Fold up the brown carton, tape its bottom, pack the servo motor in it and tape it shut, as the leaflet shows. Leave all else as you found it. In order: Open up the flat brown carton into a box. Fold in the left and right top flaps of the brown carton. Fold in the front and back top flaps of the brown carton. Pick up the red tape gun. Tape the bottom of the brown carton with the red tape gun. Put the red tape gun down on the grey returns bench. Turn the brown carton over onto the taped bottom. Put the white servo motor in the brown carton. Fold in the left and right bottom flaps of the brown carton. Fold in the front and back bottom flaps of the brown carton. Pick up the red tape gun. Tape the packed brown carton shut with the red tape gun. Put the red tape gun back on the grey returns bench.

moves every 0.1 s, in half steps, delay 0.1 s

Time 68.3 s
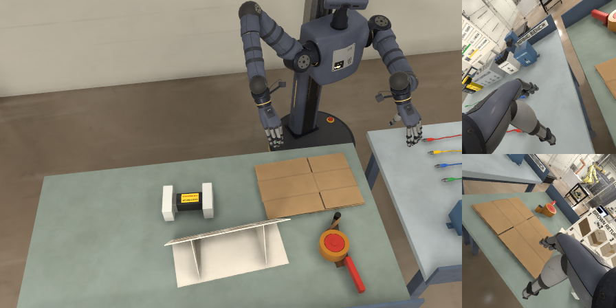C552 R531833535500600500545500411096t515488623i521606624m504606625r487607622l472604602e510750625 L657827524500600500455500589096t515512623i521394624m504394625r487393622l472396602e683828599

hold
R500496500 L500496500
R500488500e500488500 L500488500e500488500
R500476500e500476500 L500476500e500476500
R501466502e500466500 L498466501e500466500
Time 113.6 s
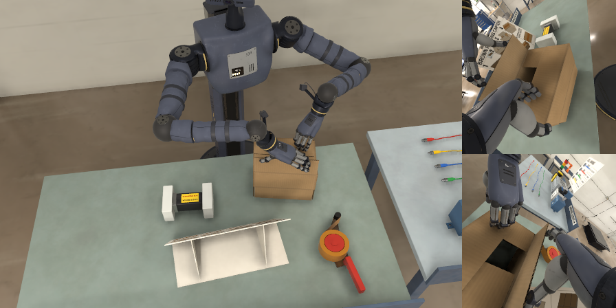C552 R536811480500600499599500487096t514465607i521629608m504629609r488630605l470624584e433769489 L561823518511599509573486567064t515493624i521414626m504413625r487413622l473411609e622795587

R509542565e503512500
R507558551t504499500e508524501 Li499494500
R505564532i503499501e504530502
R503562516t504501501e504526502 Li499493499
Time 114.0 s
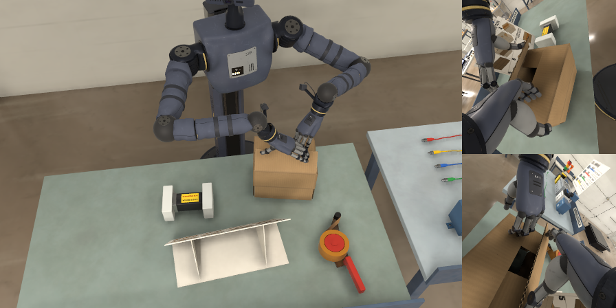C552 R538818493500600499599500487096t514464606i520630607m504629609r488630605l470624584e434771489 L561823518511599510573485567064t515493624i521416626m504413625r487413622l473411609e622795587

R501550504e500524503
R500538500t501501501
Ri500498501 L504518502m500499501
R500514497t499501501 Li500494500m500500501
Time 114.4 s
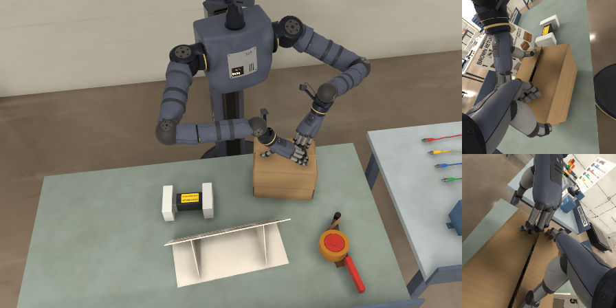C552 R538827496500600499599499487096t517464607i522629608m504629609r488630605l470624584e434776489 L561823518511599509573485567065t515493624i521414625m504411625r487413622l473411609e622795587

Rt499501501i499500500m500500501
hold
R502500496t499504504i499497503m500496504r500497503l501496505 L505510503t500496500i500502501m500504501r500504500l500503500
R501462489t498511509i500488510m500488510r500489509l502489511 L505472506t500488500i500512501m500512501r500512500l500510500
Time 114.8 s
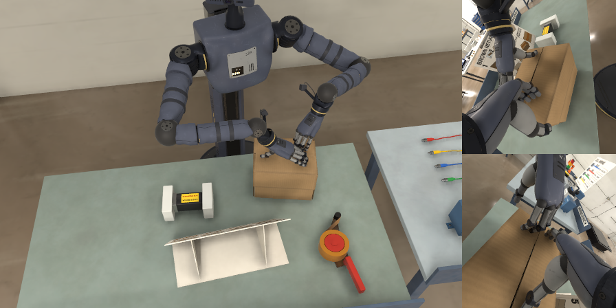C552 R538828496501600499599499487096t517464607i521629608m504630609r488630605l470624584e434777490 L561823518511599509573485567065t515493624i521414625m504411625r487413622l473411609e622795587

R501420482t498512510i500488510m500487510r500489509l502489511 L506426508i500512500r500512500l500510500
R499400480t499511508i500486510m500487509r500488509l501489509 L513400507t500489500i500510500m500512500r500512500l499510500
R495400481501498502500t500507504i500485509m500487508r500488508l501490508e497448497 L524402511503498497500t500490500i500509500m500513500r500511500l499511500
R479414471500490500500t500505502i500485507m500487506r500488507l500489508e483456501 L555428515506498498500t500491500i500506500m500511500r500506500l500510500e503474495
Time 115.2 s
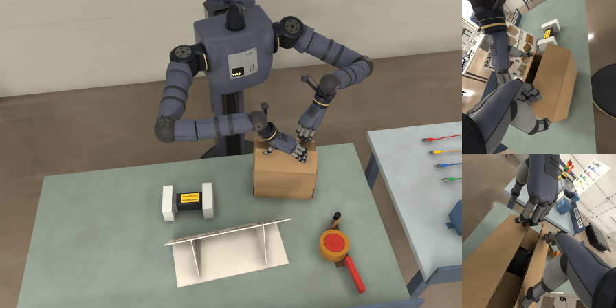C552 R538814493500600500599500487096t515475617i521617618m504617619r488618615l472612596e434769489 L563809519513599511573483567042t515481625i521425626m504423626r487426622l473422609e623789583

R460436460500482500500t500504501i500485504m500487503r500488504l500490506 L587458515507498497500t500497500i500507500m500506500r500505500l500504500e520470535
R442462454500474500500t500505503i500489502m500488501r500488502l500491505 L601482514507496497500t500496500m500503500l500502500e527466556
R427484451500468500500t500508504m500489500r500488500 L605496516507496497500t500495499i500505499m500502499
R417494448502464499500t500508504i500496500m500494500r500495500 L598520516507498497500t500498500i500501500m500501500
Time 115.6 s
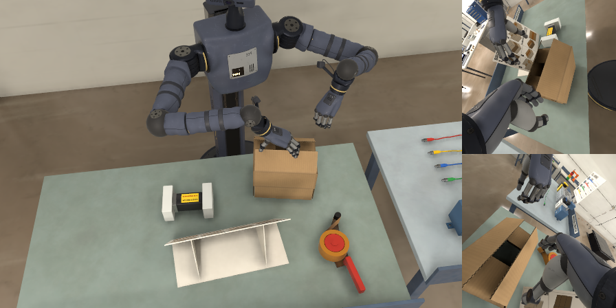C552 R530799485500600499600500500096t515482620i521598625m504601625r488602622l472599605e427763490 L579798522514598516571479568026t515474625i521433626m504434626r487433622l472431610e627781589

R417494448502464499500t500512503m500496500r500496500l501497501 L592542516507498497500
R419494450500464500500t500511502 L591556514507498497500
R420496449500462500500 L591560514506498495500
R420496449500462500500t500505500e484498505 L589560515506496495500
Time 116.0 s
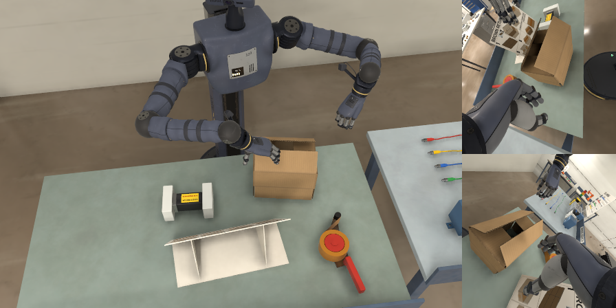C552 R511797473501600500596499527084t515495624i521594626m504594625r488595622l473595607e417767493 L601806526516596522569473567022t515472625i521434626m504434626r487434622l472432610e629781601

R420494449500464500500t500507501i500496500m500498500 L587560515507496497500
R420492449500464500500t501521501i500488501m500494500 L585560513507498497500
R426496452500466503500t500501500i500501500m500501500 L588560514505498496500
R455500472500478503500t500495499 L588560514505498496500e499500508
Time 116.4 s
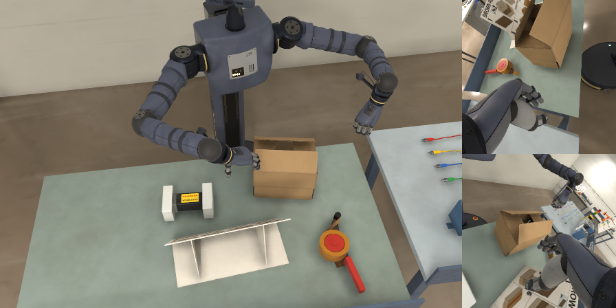C552 R493796462503600501585497553069t515505625i521589626m504591625r488594622l473595607e415767493 L620819530518595527567468567023t515472625i521434626m504434626r487434622l472432610e629783607

R488498492i500507499 L588558514506498495500
Rm500501500 L591560517506496495500
L588560517505496496500
L588558514505498496500
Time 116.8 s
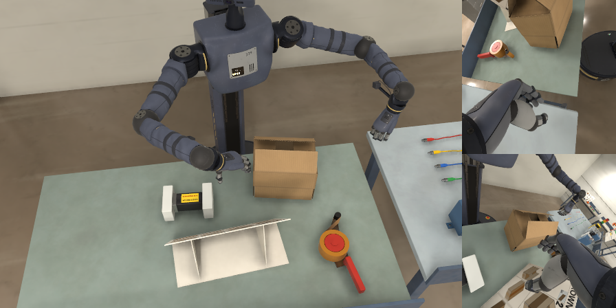C552 R488795458502600501579498561077t515501625i521593625m504593625r488594622l473595607e416767493 L641832533519593532564463567023t515472625i521434626m504434626r487434622l472432610e629784607

L581554512506498495500
L548534505
hold
R498500501
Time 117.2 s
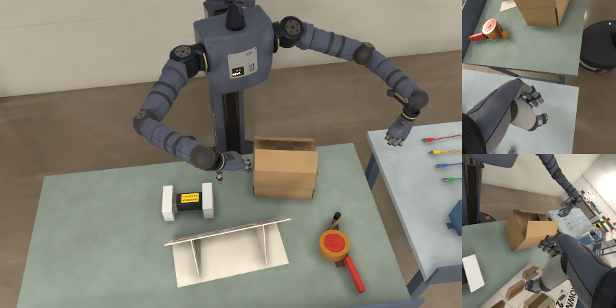C552 R488796458501600501579498561077t515501624i521593625m504593625r488594622l473595607e416766493 L657844536520591536562460567023t515472625i521434626m504435626r487434622l472432610e628787601

hold
hold
L500500500
hold
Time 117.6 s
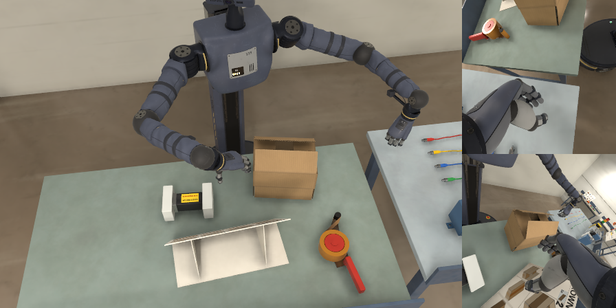C552 R488795458501600501579498561077t515501624i521593625m504593625r488594622l473595607e416766493 L657843536521591536562459567023t515472625i521434626m504435626r487434622l472432610e628787601

R500502500 L500498503
hold
R500500500
hold
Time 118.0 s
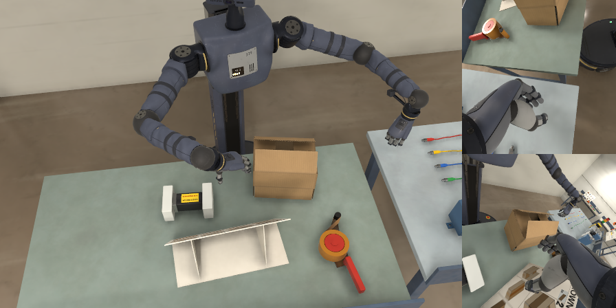C552 R488796458501600501579498561077t515501624i521593625m504593625r488594622l473595607e416767493 L657843536521591536562459567023t515472625i521434626m504435626r487434622l472432610e628787602

hold
B502500497
B508500488
B517500475
R498504494 L498502491 B525499461
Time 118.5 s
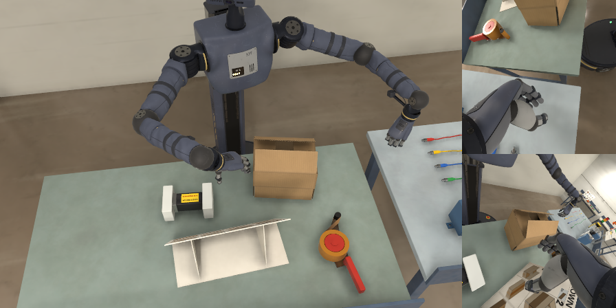C552 R485795457501600500581499559077t515501624i521593625m504593625r488594622l473595607e413767492 L656843531522591535564460566023t515472625i521434626m504435626r487434622l472432610e629787593

B532499449
R495504494 B538498441
B543497434
L496500498500502500500 B546497429
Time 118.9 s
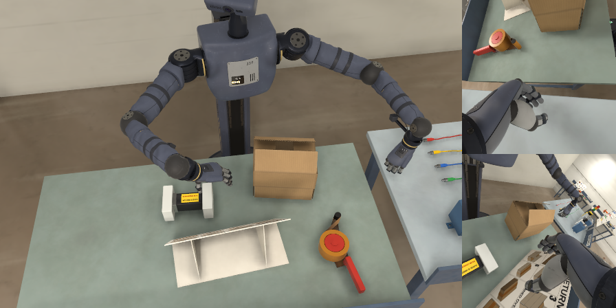C552 R465796445501600501589499545077t515501624i521593625m504593625r488594622l473595607e398767492 L645843489527591531574460554023t515472625i521434626m504435626r487434622l472432610e628787552

B547497429
B547497429
B546497431
B542497437
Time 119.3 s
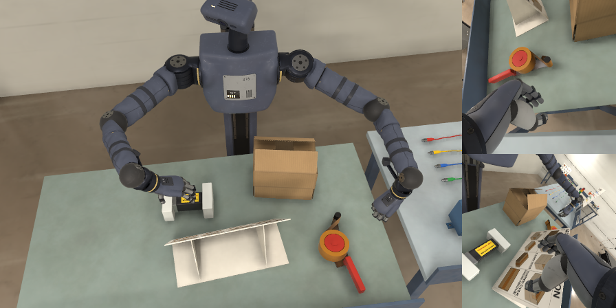C552 R435796434501600500597499524077t515501624i521593625m504593625r488594622l473595607e381767495 L620844437533591524584460536023t515472625i521434626m504435626r487434622l472432610e618787503

B536498445
L501496504 B530498455
L505496506 B523499466
B514499479
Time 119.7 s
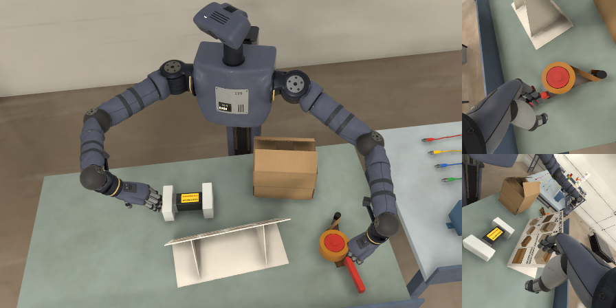C552 R411796430502600500600498508078t515501624i521593625m504593625r488594622l473595607e369767499 L595843403537591519589459522023t515472625i521434626m504435626r487434622l472432610e605787472

R504496502
R505496503 L505500506500498500500
hold
hold
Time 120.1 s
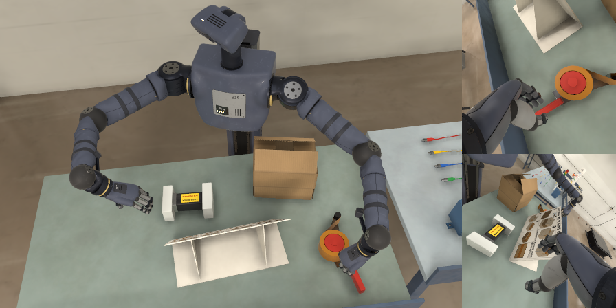C552 R408796430502600500600498506078t515501624i521593625m504593625r488594622l473595607e369767499 L592843399538591518589459520023t515472625i521434626m504435626r487434622l472432610e604787470

hold
hold
hold
hold
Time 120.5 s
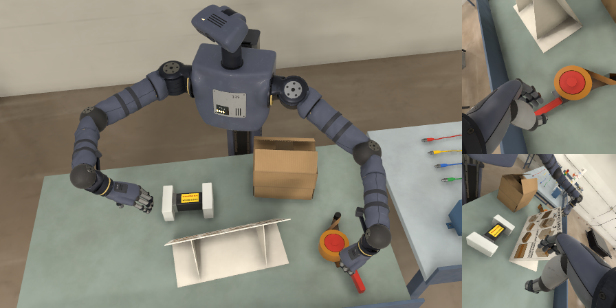C552 R408796430502600500600498506078t515501624i521593625m504593625r488594622l473595607e369767499 L592843399538591518589459520023t515472625i521434626m504435626r487434622l472432610e604787470

hold
hold
L500534503
L501564507
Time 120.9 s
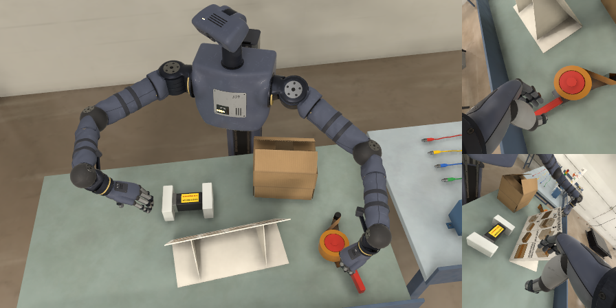C552 R408796430501600500600499505078t515501624i521593625m504593625r488594622l473595607e369767499 L592843400538591518589459520023t515472625i521434626m504435626r487434622l472432610e604787470

L502548506
hold
L500500500
hold
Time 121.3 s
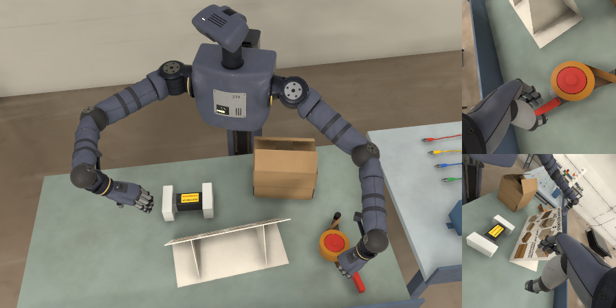C552 R408796430501600500600499505078t515501624i521593625m504593625r488594622l473595607e369767499 L592852400537591518589459520023t515472625i521434626m504435626r487434622l472432610e604790470

hold
hold
Lt500516500i500501500m500501500r500501500l501487500
Lt500531500l503491500
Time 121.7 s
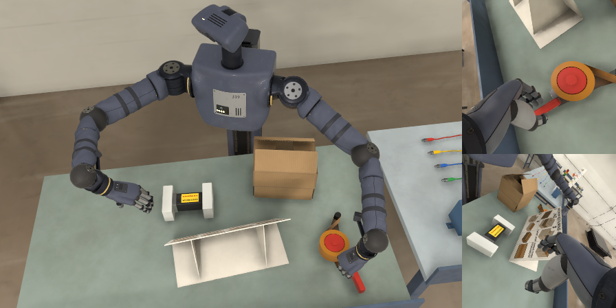C552 R408796430501600500600499505078t515501624i521593625m504593625r488594622l473595607e369767499 L592852400538591518589459520023t515472625i521434626m504435626r487434622l472431610e604790470

Ll502493500
Lt500519499l501496500
Lt500509499
Ll500496500
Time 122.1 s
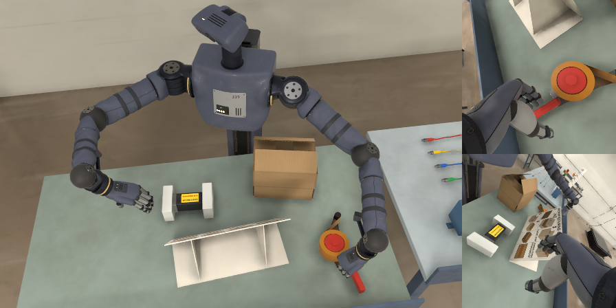C552 R408796430502600500600498505078t515501624i521593625m504593625r488594622l473595607e369767499 L592852400538591518589459520054t515505624i521435626m504435626r487435622l474419610e604790470

Ll500496500
Ll500496500
Ll500496500
Ll499495499
hold
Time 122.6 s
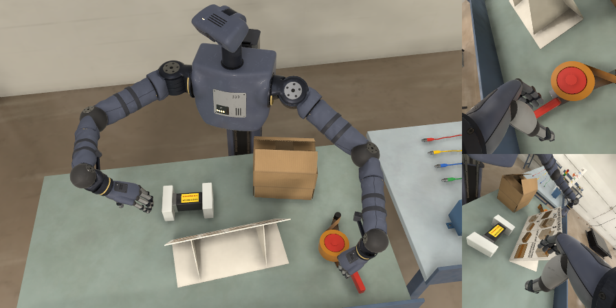C552 R408796430502600500600499505078t515501624i521593625m504593625r488594622l473595607e369767499 L592852400538591518589459520056t515507624i521435626m504435626r487435622l473413610e604790470

hold
L497528497
L493554495500502500500
L495560497
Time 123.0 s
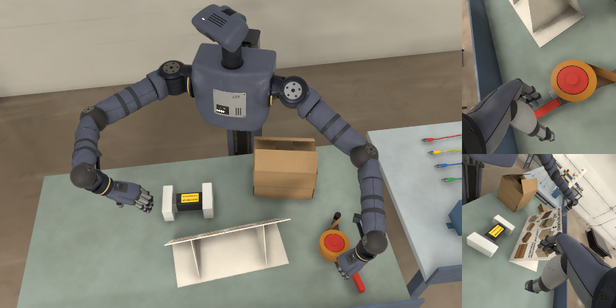C552 R408796431501600500600499505078t515501624i521593625m504593625r488594622l473595607e369767499 L591856400537591518589459520056t515507624i521435626m504435626r487435622l472412610e603791470

L499554498
L501550502
L501544502
L498526501
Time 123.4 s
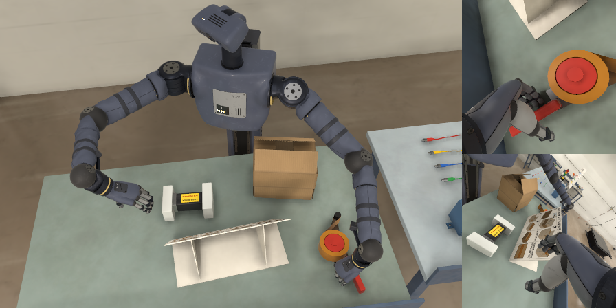C552 R408796430501600500600499505078t515501624i521593625m504593625r488594622l473595607e369767499 L591868400538591518589459519056t515507624i521435626m504435626r487435622l472412610e599796468

L500508500
Li501498500m500497500
Li501496500m500495501
Lt500492500i501494500m500493501
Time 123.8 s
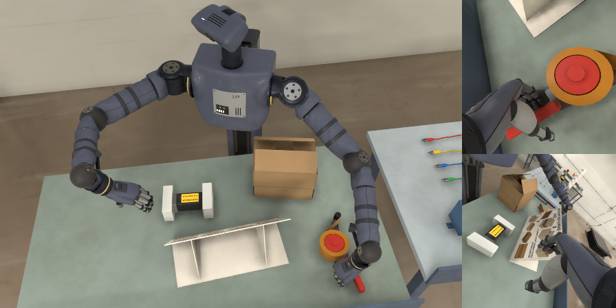C552 R408796431502600500600498505078t515501624i521593625m504593625r488594622l473595607e369767499 L591870400538591518589459520055t515507624i521437625m504437624r487435622l472412610e598798468

Lt500479500i501493500m500492502
Lt500465501i501493501m500492503
Lt500464498i500494502m499492504
Lt503461490i499499502m499494504
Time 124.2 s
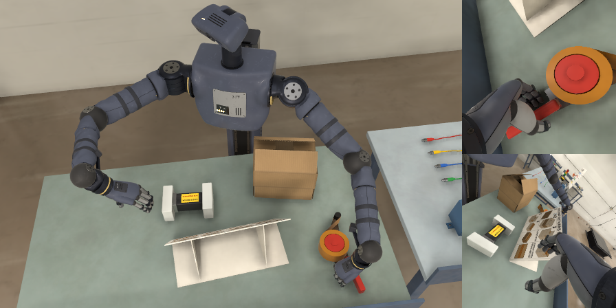C552 R408796431502600500600498505078t515501624i521593625m504593625r488594622l473595607e369767499 L591870400538591517589459520032t515481626i522433625m504435625r487435622l472412610e598798468

Lt505461483i499502501
Lt506463480i499504501m499496503r500503499
Lt506466477i499506500m500497502r501505498
Lt506467476i499510499m500499500r501507496
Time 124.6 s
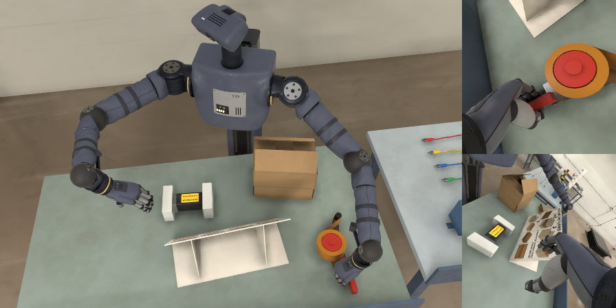C552 R408796431502600500600498505078t515501624i521593625m504593625r488594622l473595607e369767499 L592869400538591517589459520011t516458620i521431627m503434627r487432623l472412610e598797468

Lt507468475i499514497m501500498r501509496
Lt507469475i500515497m501501497r501511496
Lt508469475m501502497r501513497
hold
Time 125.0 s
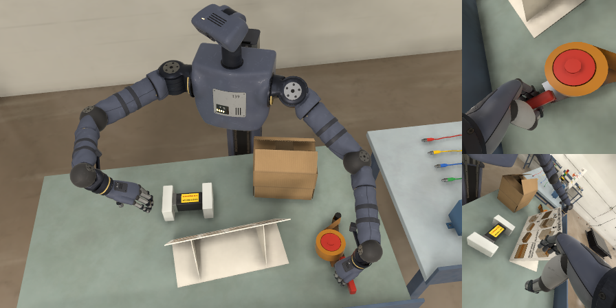C552 R408796431502600500600498505078t515501624i521593625m504593625r488594622l473595607e369767499 L591869400538591518589459519007t516455617i521431626m504434625r488434620l472412610e598797468

Lt508469476i500506499m500507501r499508501l497495498
Li500516496m500515492r500515494l495505502
Lm500515492l498516503
Lt505470477m501515492l499516503
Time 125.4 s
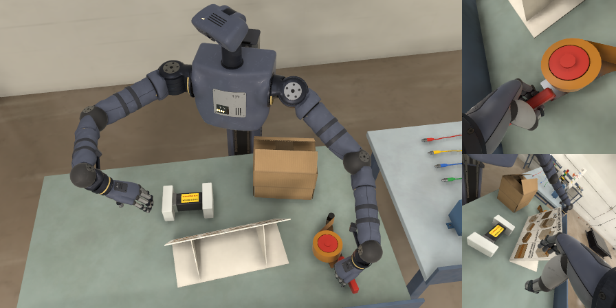C552 R408796431502600500600498505078t515501624i521593625m504593625r488594622l473595607e369767499 L591870400538591518589459519003t520455617i521432625m504441622r487439620l469415611e598797468

Lt503470477i500514498m501514492r501509496l501516501
Lt501470476i500512498m500514491r501507497l503515500
Lt500469476m499514491r501505498l503515499
Lt499468476l504515498
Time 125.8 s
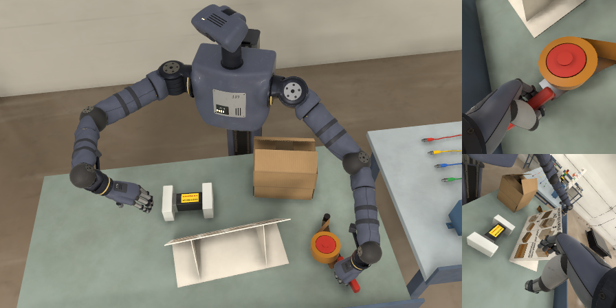C552 R408796431502600500600498505078t515501624i521593625m504593625r488594622l473595607e369767499 L591870400538591518589459519001t520455617i521434625m503445619r487444618l470433613e597798468

Lt498469476i500512498r500504498l505514498
Ll507514497
Lt497469477i500512498r500503498l508513497
hold
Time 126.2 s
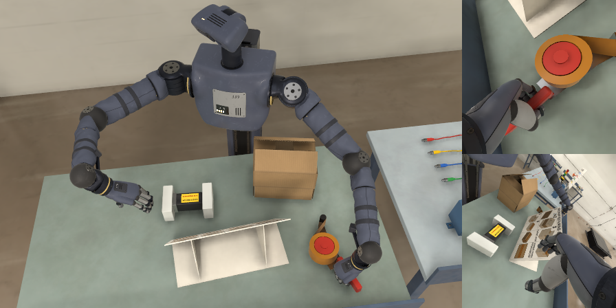C552 R408796431502600500600498505078t515501624i521593625m504593625r488594622l473595607e369767499 L591870400538591518589459519000t518455617i521434625m502448618r487447617l469439613e597798468

hold
Lt501487492i500501500m500500501r500500501l502500500
Lt500528505
Lt502529506i500500501m500501500r500500499
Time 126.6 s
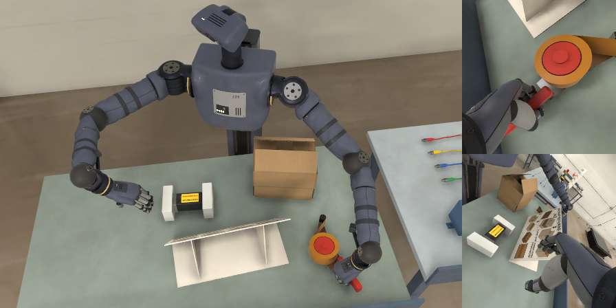C552 R408796431502600500600498505078t515501624i521593625m504593625r488594622l473595607e369767499 L591870400538591518589459519001t518457617i521434625m502447619r487447617l469438613e597798468

Lt503526504m500500499r500500499
Lt499513501i500498500m500500499
Lt497499500i500497500
Lt496494500
